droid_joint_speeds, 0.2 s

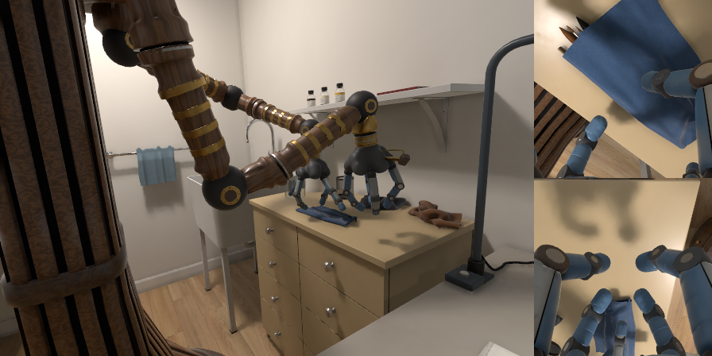R joints -34 15 44 110 -9 -110 -148, 635 -272 255, 17 0 -99, -69 71 -12, 48, tips 0 -34 178, 34 0 179, 0 34 178, -34 0 179. L joints 22 73 -111 88 72 -69 -106, 642 10 194, 0 0 -100, 100 3 0, 65, tips 0 42 175, 146 0 157, 0 -43 175, -146 0 157. Torso joints 464. Base. Camera 0 -781 494, 48 86 -18, 86 -50 -7

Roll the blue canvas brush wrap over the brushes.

[0.00, 0.00, 0.00, 0.00, 0.00, 0.00, 0.00, 0.75, 0.000, 0.000, 0.000, 0.000, 0.000, 0.000, 0.000, 0.000, 0.000, 0.000, 0.000, 0.000, -0.01, -0.02, 0.00, -0.04, 0.00, 0.01, -0.02, 0.67, 0.000, 0.000, 0.000, 0.000, 0.000, 0.000, 0.000, 0.000, 0.000, 0.000, 0.000, 0.000, 0.000, 0.000, 0.000, 0.00]
